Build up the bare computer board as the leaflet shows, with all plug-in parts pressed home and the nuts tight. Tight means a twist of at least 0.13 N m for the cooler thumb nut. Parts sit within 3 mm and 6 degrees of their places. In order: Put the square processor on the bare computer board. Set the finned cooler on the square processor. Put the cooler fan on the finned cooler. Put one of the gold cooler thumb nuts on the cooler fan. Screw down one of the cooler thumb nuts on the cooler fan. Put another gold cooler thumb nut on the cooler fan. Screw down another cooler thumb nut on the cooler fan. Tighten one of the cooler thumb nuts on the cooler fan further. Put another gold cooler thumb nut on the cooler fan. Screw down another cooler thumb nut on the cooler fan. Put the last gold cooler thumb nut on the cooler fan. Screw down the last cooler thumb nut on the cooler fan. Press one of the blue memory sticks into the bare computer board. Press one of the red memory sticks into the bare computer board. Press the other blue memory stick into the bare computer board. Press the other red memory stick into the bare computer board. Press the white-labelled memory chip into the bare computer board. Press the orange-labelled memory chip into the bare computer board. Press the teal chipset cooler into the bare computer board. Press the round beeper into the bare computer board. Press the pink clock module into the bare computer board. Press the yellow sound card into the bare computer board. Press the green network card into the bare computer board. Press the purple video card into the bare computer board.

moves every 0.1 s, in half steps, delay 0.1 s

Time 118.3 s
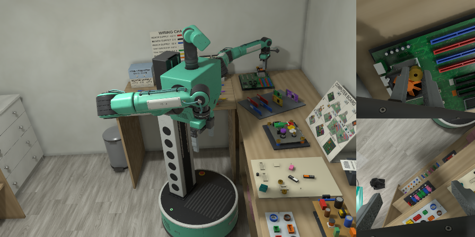C530 R507680507499600500557500582110e416635522 L649744832500600499429500429020e566695792

L498496498500620500500
L498496498500618500500e500492502
L496496497500618500500
L496496497500620500500
L496498497500620500500e500494502
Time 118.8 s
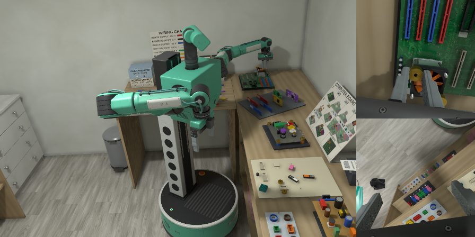C530 R507680507499600500557501582110e416635522 L649744832500600500405500532020e565692793

L496498497500620500500
L496498497500618500500
L496498497500618502500e500496500
L496498497500620502500
L496498497500620502500
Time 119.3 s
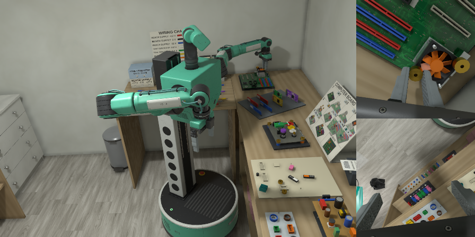C530 R507680507499600500557501582110e416635522 L649744832501600500487500599020e565691793

L496498499500618500500
L494498499500618500500e500496502
L496498499500620500500
L496498499500620500500
L496498499500618500500e500498500
